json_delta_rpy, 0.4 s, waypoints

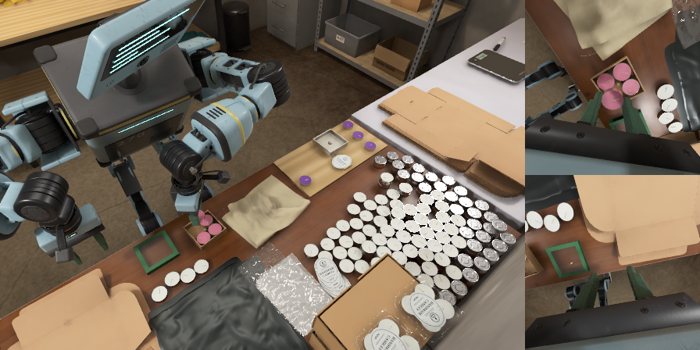R 464 -275 121, 0 -1 -100, 1 -100 1, 50. L 488 -20 73, -1 0 -100, 78 -62 -1, 36. Base. Camera 988 -159 789, -53 38 -76, 60 80 -2

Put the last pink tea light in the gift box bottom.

{"right": {"position": {"x": 0.1, "y": 0.5, "z": 0.0}}, "left": {"position": {"x": -1.2, "y": -18.1, "z": -20.6}, "rotation": {"roll": -0.3, "pitch": -0.2, "yaw": 0.0}, "grip": 0.28}}
